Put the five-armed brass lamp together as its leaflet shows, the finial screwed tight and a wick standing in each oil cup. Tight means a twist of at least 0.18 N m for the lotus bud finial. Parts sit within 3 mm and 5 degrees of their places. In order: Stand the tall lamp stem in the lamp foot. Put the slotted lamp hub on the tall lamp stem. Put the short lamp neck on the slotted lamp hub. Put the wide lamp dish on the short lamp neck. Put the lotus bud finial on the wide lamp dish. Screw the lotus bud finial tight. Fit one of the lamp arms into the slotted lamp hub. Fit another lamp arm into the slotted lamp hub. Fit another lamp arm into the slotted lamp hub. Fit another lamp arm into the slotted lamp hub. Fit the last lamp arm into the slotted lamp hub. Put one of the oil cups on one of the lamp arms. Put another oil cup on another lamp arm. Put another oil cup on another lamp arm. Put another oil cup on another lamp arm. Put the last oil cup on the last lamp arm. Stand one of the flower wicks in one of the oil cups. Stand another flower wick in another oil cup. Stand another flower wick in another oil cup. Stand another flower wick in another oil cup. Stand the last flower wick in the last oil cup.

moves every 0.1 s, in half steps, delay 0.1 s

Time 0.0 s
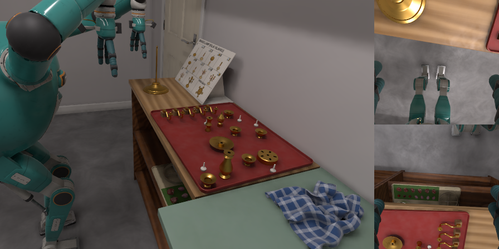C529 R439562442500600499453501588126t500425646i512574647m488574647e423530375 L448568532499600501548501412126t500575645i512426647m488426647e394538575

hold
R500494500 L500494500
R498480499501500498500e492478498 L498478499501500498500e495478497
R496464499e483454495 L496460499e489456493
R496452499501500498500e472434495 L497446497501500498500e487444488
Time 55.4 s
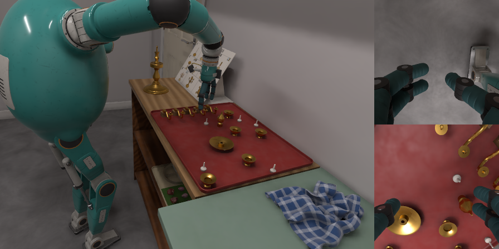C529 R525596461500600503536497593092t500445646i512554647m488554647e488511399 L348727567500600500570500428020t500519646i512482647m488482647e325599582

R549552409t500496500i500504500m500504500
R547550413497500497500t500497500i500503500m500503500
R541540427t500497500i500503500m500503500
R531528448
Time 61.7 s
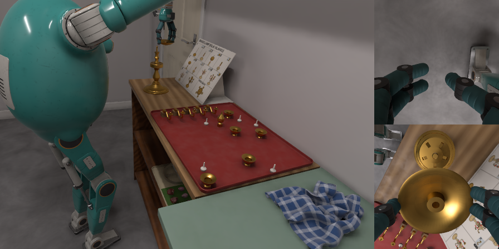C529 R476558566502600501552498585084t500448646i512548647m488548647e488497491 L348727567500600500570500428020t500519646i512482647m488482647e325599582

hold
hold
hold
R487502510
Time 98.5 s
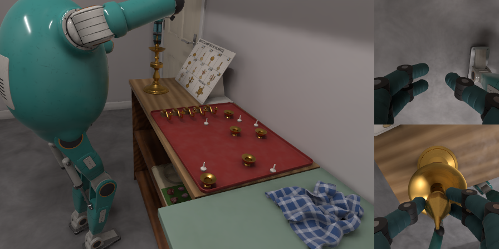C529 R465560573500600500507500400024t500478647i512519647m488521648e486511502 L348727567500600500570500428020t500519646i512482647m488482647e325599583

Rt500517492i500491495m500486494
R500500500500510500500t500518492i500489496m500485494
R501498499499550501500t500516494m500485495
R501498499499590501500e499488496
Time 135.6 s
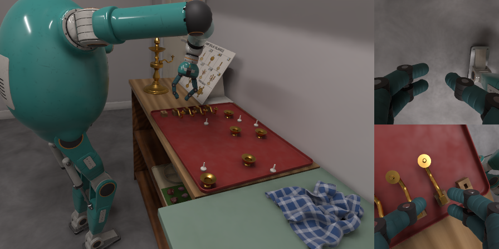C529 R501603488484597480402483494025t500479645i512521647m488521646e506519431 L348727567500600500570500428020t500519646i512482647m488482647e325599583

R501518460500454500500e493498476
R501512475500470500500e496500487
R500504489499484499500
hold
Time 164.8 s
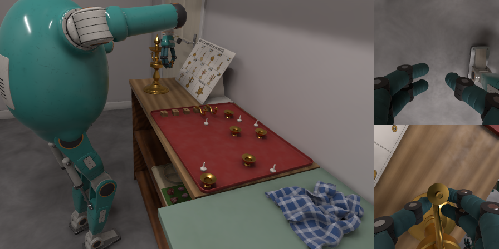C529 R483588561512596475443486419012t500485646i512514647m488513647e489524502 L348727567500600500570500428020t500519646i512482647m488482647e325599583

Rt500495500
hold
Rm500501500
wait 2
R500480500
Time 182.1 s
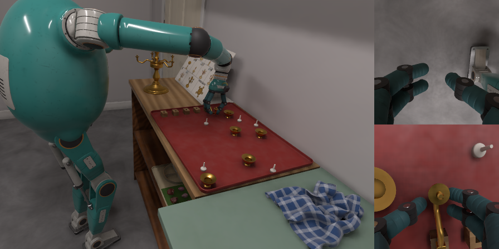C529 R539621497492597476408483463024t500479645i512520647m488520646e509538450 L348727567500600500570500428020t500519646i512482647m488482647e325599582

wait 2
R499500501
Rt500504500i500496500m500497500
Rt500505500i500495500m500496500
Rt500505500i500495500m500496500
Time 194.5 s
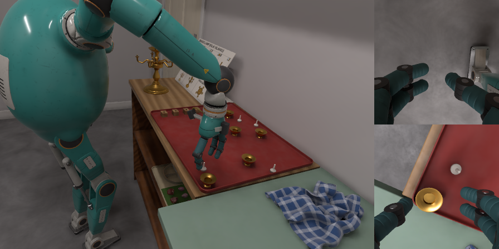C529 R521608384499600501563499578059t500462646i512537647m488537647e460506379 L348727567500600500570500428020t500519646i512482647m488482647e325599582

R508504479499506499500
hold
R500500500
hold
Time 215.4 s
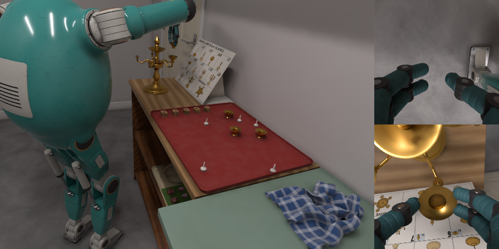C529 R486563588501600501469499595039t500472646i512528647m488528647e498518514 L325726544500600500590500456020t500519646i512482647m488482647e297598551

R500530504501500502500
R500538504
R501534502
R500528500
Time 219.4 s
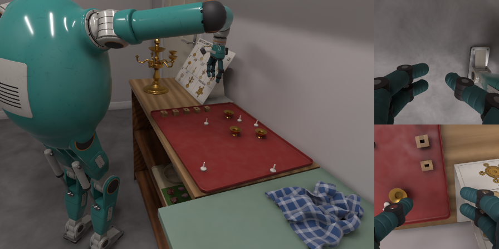C529 R539587515500600501469499595058t500462646i512537647m488537647e518518445 L325726544500600500590500456020t500519646i512482647m488482647e297598551

R569534408i500501500
R569534408499498498500
R569534408
R569534408
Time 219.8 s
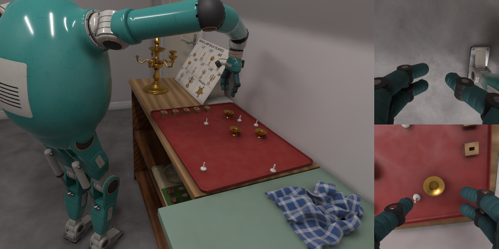C529 R555595494500600501468499595058t500462646i512537647m488537647e515515435 L325726544500600500590500456020t500519646i512482647m488482647e297598551

R569534408
R569536408
R570534410499500498500t500499500m500501500
R566534412
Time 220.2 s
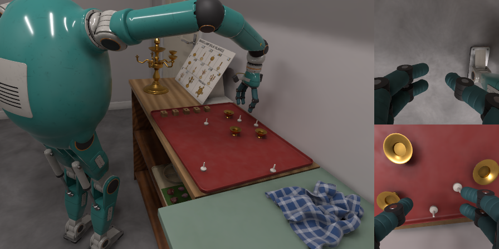C529 R570603474500600501469499595058t500462646i512537647m488537647e514516432 L325726544500600500590500456020t500519646i512482647m488482647e297598551

R561532416
R547524438
R530514460
R513506481
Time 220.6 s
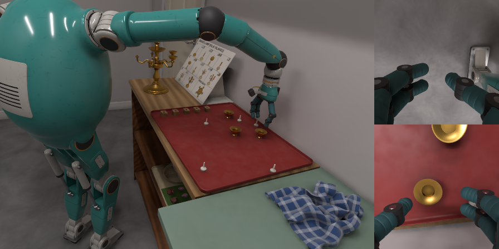C529 R582609458500600501468499595059t500461646i512537647m488537647e516522434 L325726544500600500590500456020t500519646i512482647m488482647e297598551

R504502494
hold
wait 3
R500498500
hold
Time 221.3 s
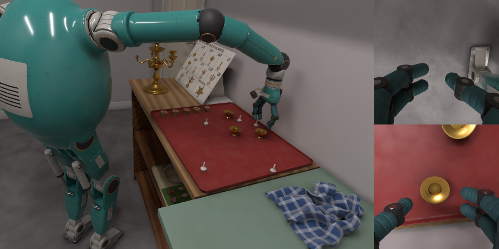C529 R583609457500600501468499595059t500461646i512537647m488537647e517523434 L325726544500600500590500456020t500519646i512482647m488482647e297598551

hold
hold
R499512498
R500526496497500499500
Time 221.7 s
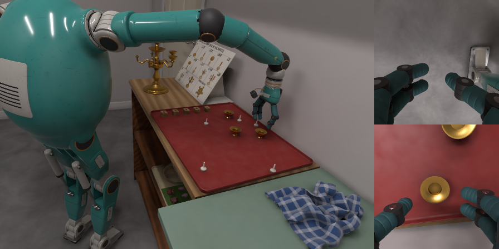C529 R583609457500600501468499595059t500461646i512537647m488537647e517523434 L325726544500600500590500456020t500519646i512482647m488482647e297598551

R500536496
R501538497
R500534500e506514513
R500528500
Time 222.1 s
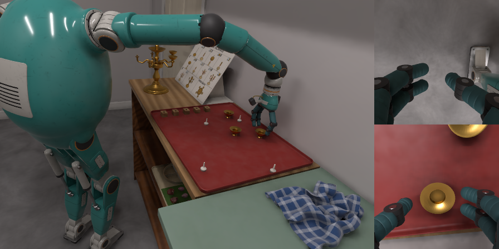C529 R583617456500600499468501595059t500461646i512537647m488537647e518526436 L325726544500600500590500456020t500519646i512482647m488482647e297598551

R500514500
hold
R500500500
Rt500504500i500496500m500496500
Rt500512500i500488500m500488500
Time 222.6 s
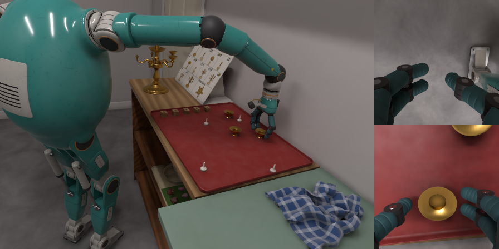C529 R583620456500600500468501595059t500461646i512537647m488537647e518528437 L325726544500600500590500456020t500519646i512482647m488482647e297598551

Rt500512500i500488500m500488500
Rt500512500i500488500m500488500
Rt500503499i500498499m500498499
Rt500506498i500497499m500496499
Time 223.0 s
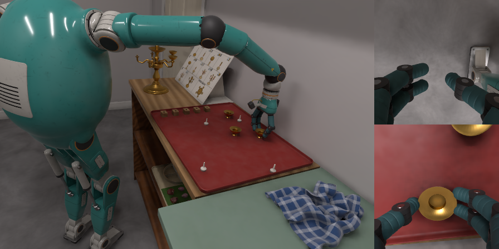C529 R583620456500600499468501595040t500471646i512527647m488528647e518528437 L325726544500600500590500456020t500519646i512482647m488482647e297598551

R500498500t500507497i500496498m500496498
R500486500t500508498i500494499m500494499
R500472500
R500468500
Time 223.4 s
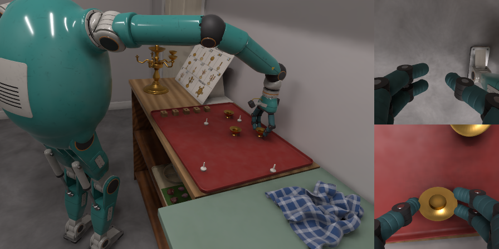C529 R583618456500600499468501595039t500472645i512528647m488528647e518527437 L325726544500600500590500456020t500519646i512482647m488482647e297598551

R500470500
R500482500
R500494500
hold
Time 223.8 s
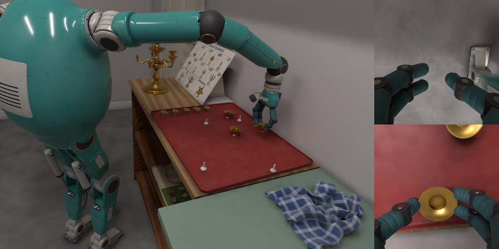C529 R583613456500600499468501595039t500472645i512528647m488528647e517524435 L325726544500600500590500456020t500519646i512482647m488482647e297598551

hold
R488492518500498500500
R477482541500494500500
R460472568500490500500
R448464589501486502500
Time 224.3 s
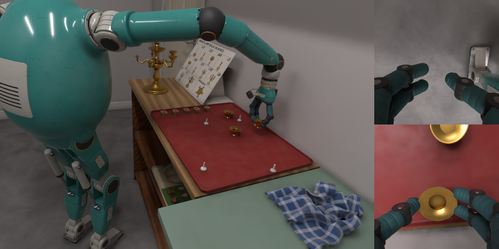C529 R579610462501600499465501594039t500472645i512528647m488528647e517522435 L325726544500600500590500456020t500519646i512482647m488482647e297598551

R443458598501484502500
R442458600500484500500
R440458601500486500500
R438458602501486502500
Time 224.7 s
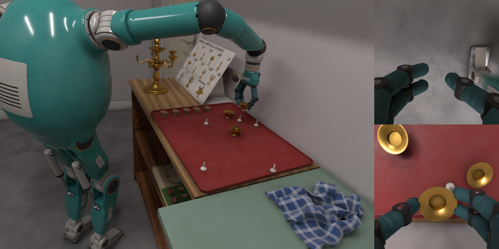C529 R566601484501600499455501589039t500472645i512528647m488528647e515517434 L325726544500600500590500456020t500519646i512482647m488482647e297598551

R438458602501484502500
R438458602503484501500
R440458601503484501500e512502547
R440458601501484502500e513502558
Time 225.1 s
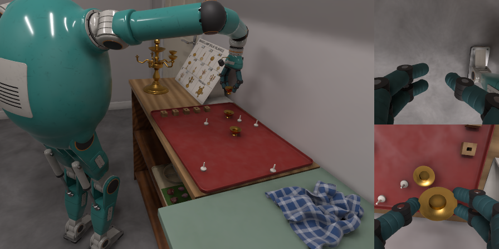C529 R553592506501600501444500583039t500472645i512528647m488528647e517518440 L325726544500600500590500456020t500519646i512482647m488482647e297598551

R441456603500484500500e512510562
R439462599498484501500e512514571
R440456601501484502500e506510574
R440456601503484501500e502504582
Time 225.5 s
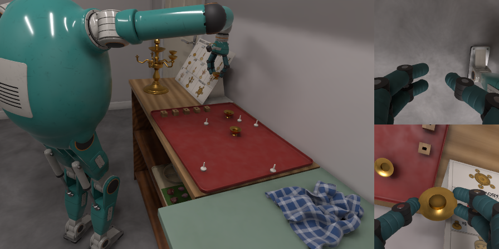C529 R540582529501600500434500575039t500472645i512528647m488528647e520520454 L325726544500600500590500456020t500519646i512482647m488482647e297598551

R440458601500484500500
R440458601500486500500
R438460602503486501500
R437460600503484501500
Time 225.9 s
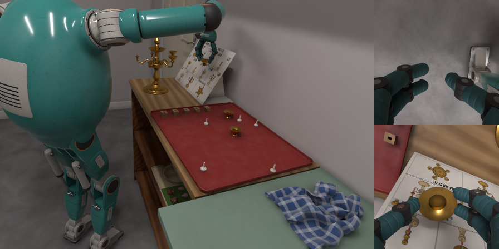C529 R526573551501600501426500567039t500472645i512528647m488528647e519520474 L325726544500600500590500456020t500519646i512482647m488482647e297598551

R428464595500482500500
R419470588500484500500e461486590
R409476580502484499500e459484580
R400482571502484499500e456490574
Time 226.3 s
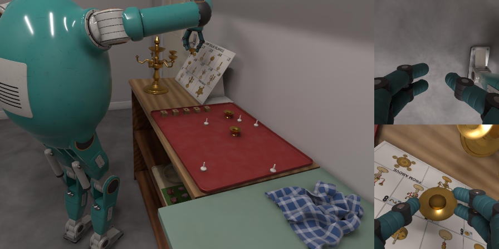C529 R509565572500600501418499558039t500472645i512527647m488528647e512519495 L325726544500600500590500456020t500519646i512482647m488482647e297598551

R392490561500484500500e456496568
R386496555500484500500e455498561
R385500551503484501500e452498559
R386498548503484501500e446496557
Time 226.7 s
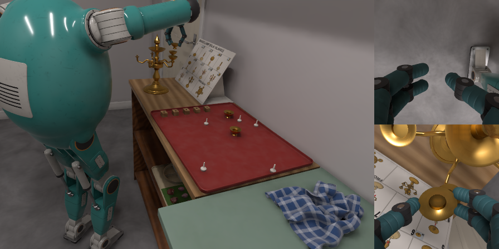C529 R485563585500600502412500547039t500472645i512527647m488528647e502518510 L325726544500600500590500456020t500519646i512482647m488482647e297598551

R389498545501484502500
R396504542500486500500
R421498533502490499500
R446498522501492502500
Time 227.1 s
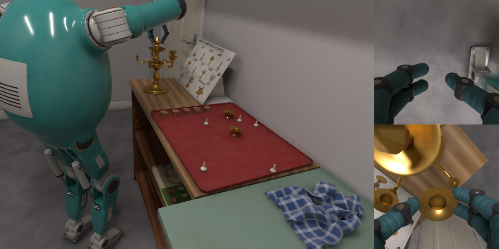C529 R461563595500600502407500536039t500472645i512527647m488528647e488517523 L325726544500600500590500456020t500519646i512482647m488482647e297598551

R474500510
hold
hold
hold
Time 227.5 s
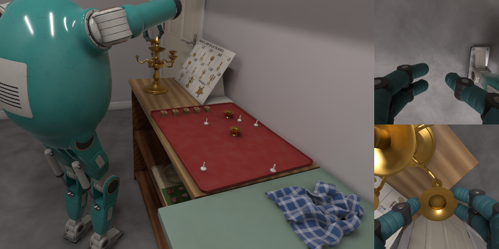C529 R456563597500600502406499534039t500472645i512527647m488528647e483517526 L325726544500600500590500456020t500519646i512482647m488482647e297598551

hold
hold
R502502499
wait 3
R499514503499500498500
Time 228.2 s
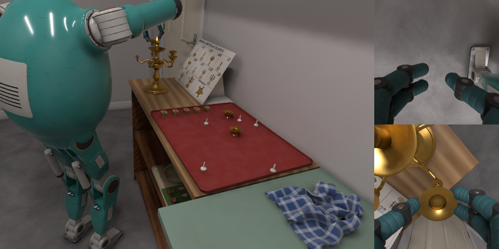C529 R456563597499600502406499534039t500472645i512527647m488528647e484518526 L325726544500600500590500456020t500519646i512482647m488482647e297598551

R499530503
R499538503m500493498
R498534501
R498528501
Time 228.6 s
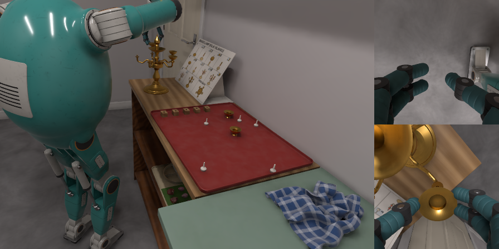C529 R456569597500600502406499534039t500472645i512527647m488528647e484520527 L325726544500600500590500456020t500519646i512482647m488482647e297598551

R500520500
R500516500
R502514499
hold
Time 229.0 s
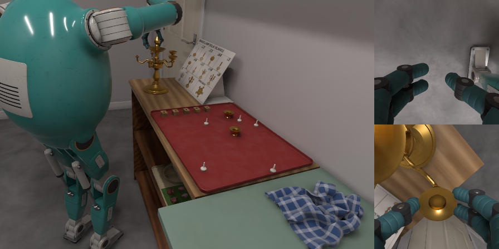C529 R456574597500600502406499534039t500471645i512527647m488528647e484523527 L325726544500600500590500456020t500519646i512482647m488482647e297598551

hold
R500500500
hold
Rt500505499i500496499m500495499
Rt500502500i500499500m500498500
Rt500499500i500501500m500501500
Rt500498500i500502500m500502500
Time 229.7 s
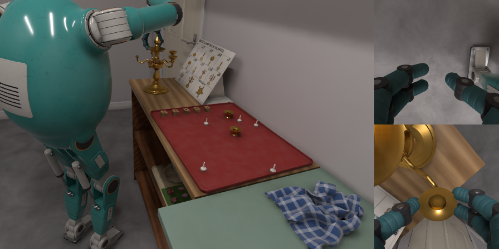C529 R456575597500600502406499534040t500471646i512527647m488528647e485524527 L325726544500600500590500456020t500519646i512482647m488482647e297598551

Rt500497500i500503500m500503500
Rt500496500i500504500m500504500
Rt500494500i500507500m500506500
hold
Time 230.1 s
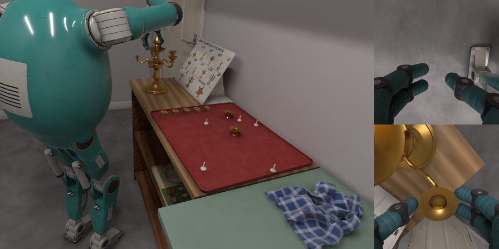C529 R456575597500600502406499534048t500467646i512531647m488532647e485524527 L325726544500600500590500456020t500519646i512482647m488482647e297598551

hold
hold
R500496500e498490501
R500478500
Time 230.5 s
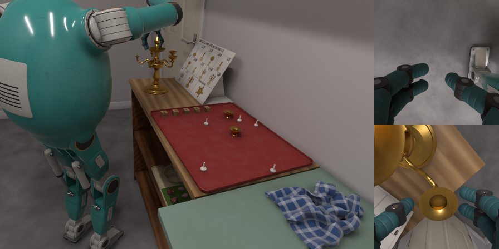C529 R456575597500600502406499534055t500463646i512536647m488536647e485524527 L325726544500600500590500456020t500519646i512482647m488482647e297598551

R500456500
R501438497
R508434494
R531454482
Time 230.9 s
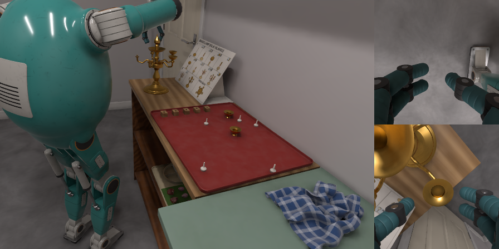C529 R457564597500600502406499534056t500463646i512536647m488536647e484519527 L325726544500600500590500456020t500519646i512482647m488482647e297598551

R556480469
R584496456e561496451
R601500446t500499500e567496440
R607500441499502498500e567500433
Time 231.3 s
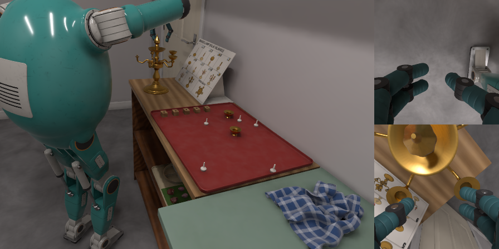C529 R471560589500600502406499534056t500463646i512536647m488536647e492516520 L325726544500600500590500456020t500519646i512482647m488482647e297598551

R605500440e560502432
R601506438e554506430
R599506432m500501500e551506423
R590518423e549508417
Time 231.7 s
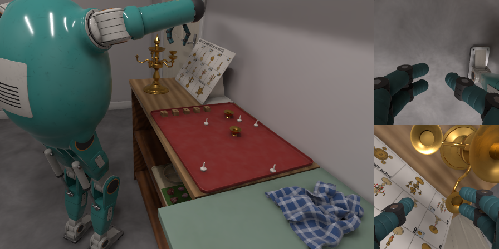C529 R494560575501600502406500535056t500463646i512536647m488536647e506516504 L325726544500600500590500456020t500519646i512482647m488482647e297598551

R580526414e545510410
R571530407e538508404
R561536405
R552540400497502499500
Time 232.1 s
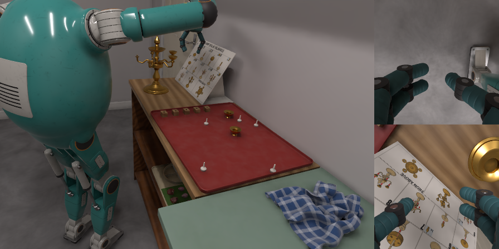C529 R512566556500600502406500535057t500463646i512536647m488536647e516518484 L325726544500600500590500456020t500519646i512482647m488482647e297598551

R549544397t500499500i500501500m500501500
R547544398
R548544400500500500500
R548544400
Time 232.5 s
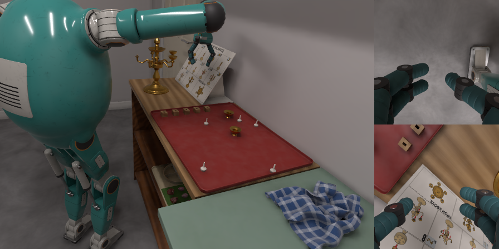C529 R522576533500600501407500536058t500462646i512536647m488537647e520519461 L325726544500600500590500456020t500519646i512482647m488482647e297598551

R547544398
R547544398
R547544398499500498500i500501500
R547544398
